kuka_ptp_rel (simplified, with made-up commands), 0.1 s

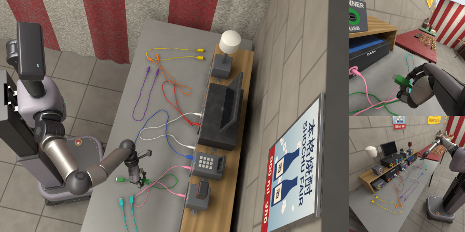R joints 135 67 22 122 57 89 -2, 425 -375 155, 45 -15 -88, -39 -92 -4, 6, tips 16 26 91, 15 50 93, 5 38 52, -8 37 47. Torso joints 793. Base. Camera 357 -803 1816, 15 40 -91, 98 -21 7

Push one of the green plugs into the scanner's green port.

PTP_REL {A1 0.53, A2 -0.87, A3 0.86, A4 -4.25, A5 1.44, A6 -1.22, A7 -4.01}
GRIP(0.0)
SET_thumb({thumb_x 0.0, thumb_y -2.1, thumb_z 1.1})
SET_index({index_x -0.2, index_y 1.9, index_z 1.0})
